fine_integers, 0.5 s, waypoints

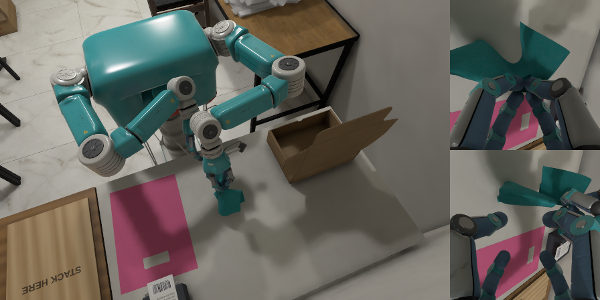R 397 54 182, 68 3 -74, 55 -69 48, 53, tips 0 -33 123, 33 0 123, 0 34 123, -34 0 124. L 517 64 166, 45 1 -89, 62 72 32, 7, tips 0 9 123, 11 0 123, 0 -11 122, -10 0 123. Base. Camera 811 -25 944, -46 16 -88, 39 92 -3
39656,5379,18182,24789,10863,9836,5348,0,-3338,12310,3347,0,12321,0,3351,12314,-3382,0,12354,51673,6409,16636,10077,25003,2514,661,0,890,12293,1055,0,12304,0,-1111,12223,-1043,0,12332,0,0,0

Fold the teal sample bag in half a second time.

40313,-4055,18704,23987,14727,9262,5384,0,-3350,12338,3333,0,12314,0,3336,12307,-3395,0,12348,53875,4254,17589,4131,25575,2007,584,0,818,12259,1042,0,12306,0,-1057,12245,-1019,0,12332,2,0,-2
